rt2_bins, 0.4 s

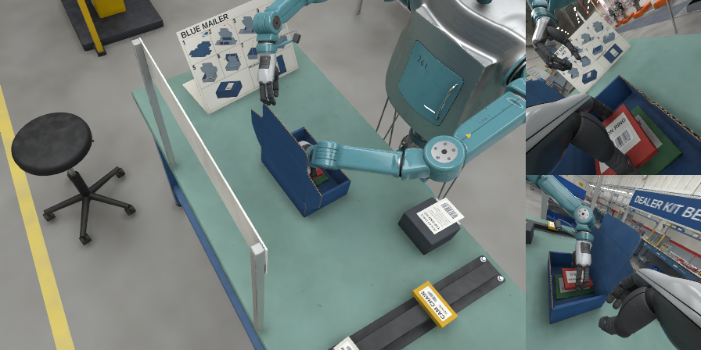R 522 -236 182, -12 25 -96, 75 66 8, 26, tips 15 26 125, 21 67 125, 4 67 125. L 524 -33 58, 0 -2 -100, -5 100 -2, 96, tips 15 10 123, 21 -101 126, 4 -101 125. Base. Camera 1007 574 1135, -27 -49 -83, -88 48 0

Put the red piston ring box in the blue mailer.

0 128 128 128 128 128 128 187 128 128 128 128 128 128 128 128 128 128 128 108 128 128 128 39 129 129 128 128 128 128 128 128 128 128 128 128
